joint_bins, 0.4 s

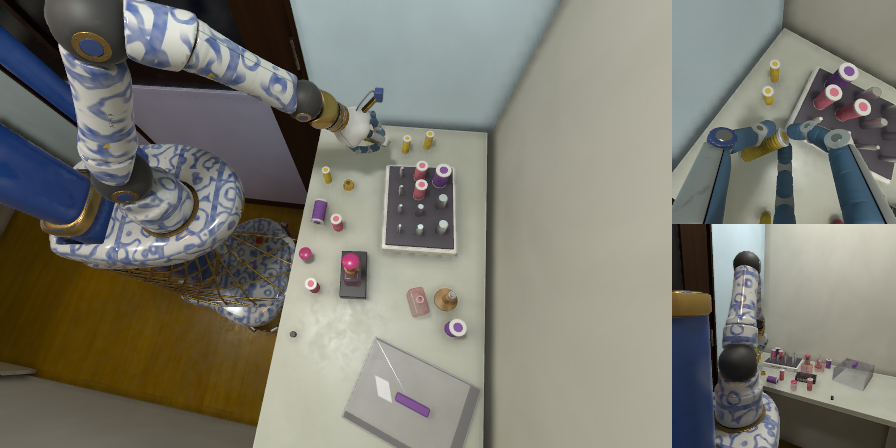R joints -20 25 -4 116 19 1 94, 601 155 133, 60 16 -78, -3 -97 -22, 18, tips 0 -19 146, 11 6 144, -15 10 146. Torso joints 525. Base. Camera 578 -327 831, -11 35 -93, 99 3 -10

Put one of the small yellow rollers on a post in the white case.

151 130 143 138 84 73 86 5 128 128 128 128 128 128 128 127 128 128 128 128 128
